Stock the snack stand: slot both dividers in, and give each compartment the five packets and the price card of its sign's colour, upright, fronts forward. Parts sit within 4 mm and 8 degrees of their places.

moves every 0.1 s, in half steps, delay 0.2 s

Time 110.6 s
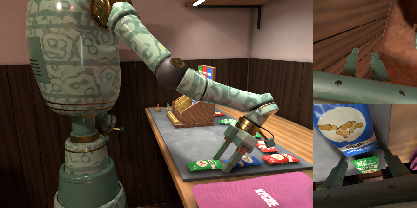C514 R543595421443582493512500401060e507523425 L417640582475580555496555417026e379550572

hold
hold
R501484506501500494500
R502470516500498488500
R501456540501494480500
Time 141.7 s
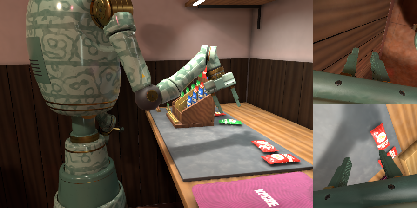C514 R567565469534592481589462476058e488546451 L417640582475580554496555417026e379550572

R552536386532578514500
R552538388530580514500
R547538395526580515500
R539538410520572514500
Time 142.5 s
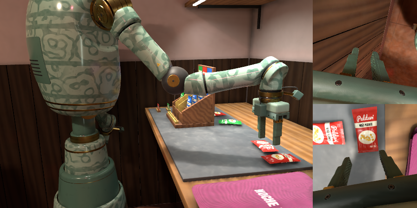C514 R585580429503600500522499402058e511531447 L417640582475580555496555417026e378550572

hold
R500500500
hold
R500502500500500500517
R500512500
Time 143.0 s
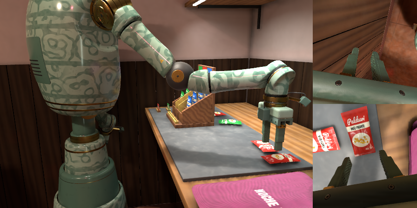C514 R585582428500600500514500401058e515527445 L417640582475580555496555417026e378550572

R502526502
R503546504
R503560504498500498500
R500554502
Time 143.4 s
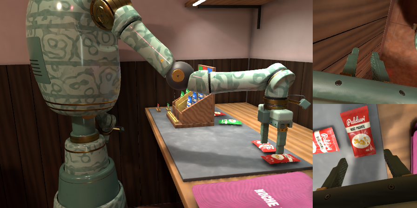C514 R585584428500600500514500401075e515527445 L417640582475580554496555417026e379550572

R500538502
R500518500
hold
hold
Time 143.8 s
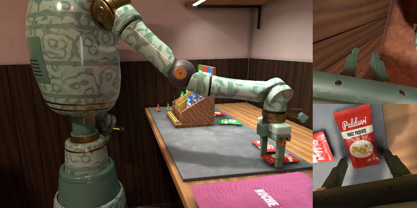C514 R586596428500600499514499401075e516526445 L417640582475580554496555417026e379550572

hold
R500500500500500500477
hold
hold
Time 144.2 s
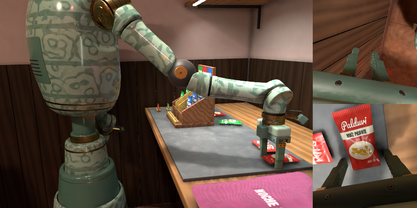C514 R586596428500600499513499401075e516526444 L417640582475580554496555417026e378550572

hold
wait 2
R498490500500490500500
R499478504500476500500
R497464510500456498500
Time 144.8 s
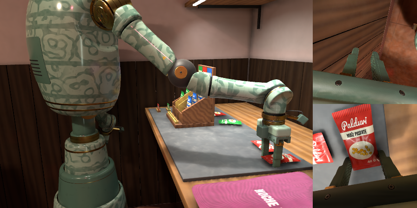C514 R586596428500600499514499401054e516525444 L417640582475580554496555417026e378550572

R493452521500438498500
R485448540498422498500
R479452557498412498500
R471462570498406498500
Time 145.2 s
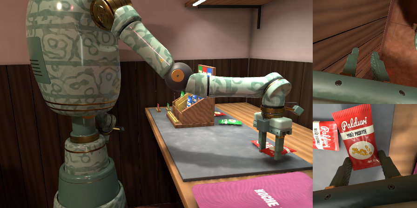C514 R585590430501600500542499409054e513529444 L417640582475580555496555417026e379550572

R464472577498404500500
R460484580500406502500
R460494578501406504500
R461504574501404504500
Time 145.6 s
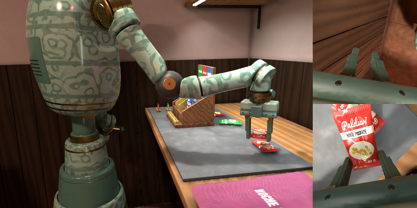C514 R581582442503600499584497446054e506535447 L417640582475580554496555417026e379550572

R465512569501404504500
R470524560501408504500
R475536554500416502500
R482548535500438500500
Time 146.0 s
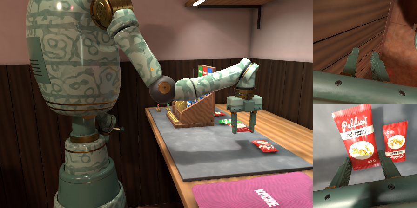C514 R572582459501600500598499519054e501539447 L417640582475580554496555417026e379550572

R490554517500464500500
R497550506500484500500
R498538502
R498520500
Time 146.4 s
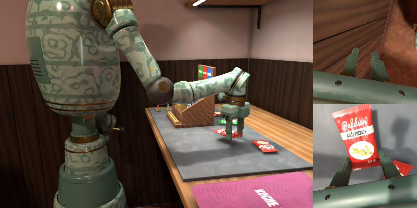C514 R568591466500600500580500560054e499539445 L417640582475580554496555417026e379550572

hold
hold
R500498500
R500498500500500500517
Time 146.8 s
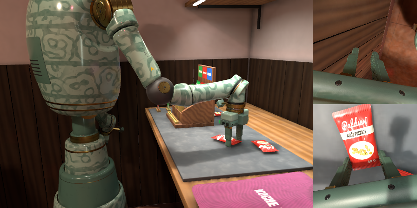C514 R568596467500600500578500562054e499539445 L417640582475580554496555417026e378550572

hold
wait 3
R500500500
hold
hold
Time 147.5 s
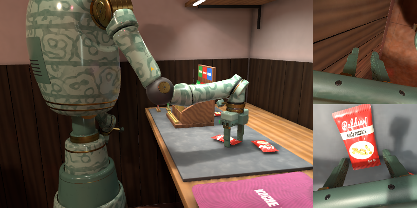C514 R568596467500600500578500562071e499539445 L417640582475580554496555417026e378550572

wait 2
R500482500
R500464500502502500500
R498444500504512499500
R498432502506524501500e499502510
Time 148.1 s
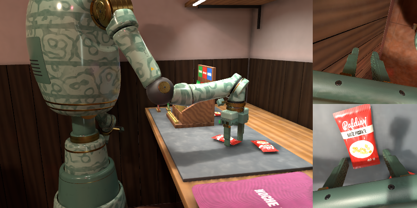C514 R568594467500600500578500562071e499539445 L417640582475580554496555417026e379550572

R497424506514548502500
R497424510521572505500
R496434513521586509500
R496444515520590512500e502496488
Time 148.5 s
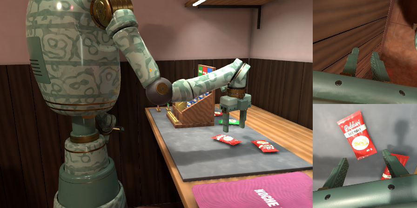C514 R568580468501600507591496541071e498540446 L417640582475580554496555417026e379550572

R490462517516592512500e500488458
R488474520512592515500e495490462
R485490524506592513500e491502491
R486504528500594512500e487512512
